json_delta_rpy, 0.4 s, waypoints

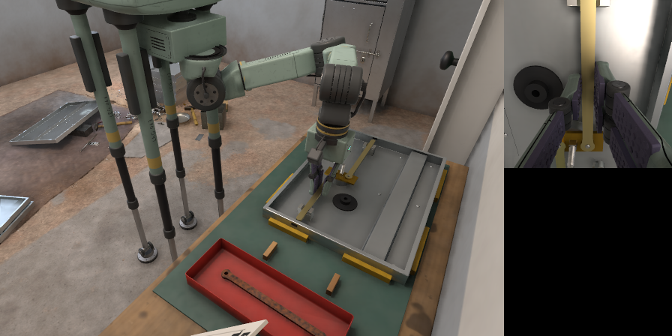R 663 -81 860, 0 0 -100, -100 -8 0, 11. Base. Camera 882 -623 1346, -48 63 -61, 79 62 1

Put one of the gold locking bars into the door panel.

{"arm": {"position": {"x": -0.3, "y": 0.1, "z": 0.1}, "rotation": {"roll": -0.1, "pitch": 0.0, "yaw": 0.1}, "grip": 0.20}, "base": {"forward": 0.0, "left": 0.1, "turn_left": 0.0}}
